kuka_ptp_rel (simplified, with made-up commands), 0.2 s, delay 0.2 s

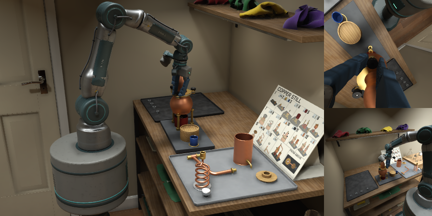R joints -12 11 110 10 64 -29, 456 132 227, -10 14 -98, -58 79 18, 26. Torso joints 152. Base. Camera -52 -1567 825, 23 90 -36, 97 -26 -2

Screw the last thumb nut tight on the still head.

PTP_REL {A1 0.15, A2 -1.19, A3 1.56, A4 0.79, A5 -3.43, A6 17.69}
GRIP(17.0)
